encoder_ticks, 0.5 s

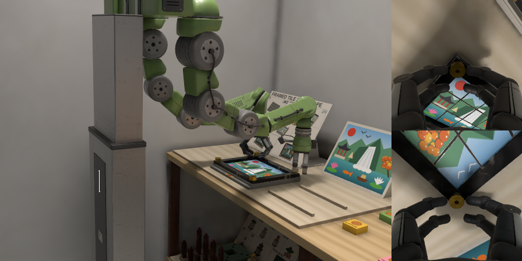R joints -7 8 44 50 135 127 94, 563 -139 45, 0 0 -100, 67 74 0, 30, tips 18 -23 130, 18 23 130, -18 20 129, -18 -20 129. L joints -11 11 25 72 126 140 -95, 535 114 44, 0 1 -100, 62 -78 -1, 29, tips 18 23 131, 18 -22 131, -18 -20 130, -18 20 130. Torso joints 706. Base. Camera -560 -1414 581, 45 86 -22, 89 -46 3
1971,2138,2550,2614,3586,3492,3116,30,18,-23,130,18,23,130,-18,20,129,-18,-20,129,1927,2172,2338,2871,3481,3638,970,29,18,23,131,18,-22,131,-18,-20,130,-18,20,130,706,0,0,2048

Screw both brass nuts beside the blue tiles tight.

1947,2139,2608,2524,3615,3446,2437,28,18,-22,130,18,22,131,-18,22,130,-18,-22,131,1923,2263,2223,2893,3485,3631,1729,28,18,22,131,18,-22,131,-18,-22,131,-18,21,130,706,0,0,2048
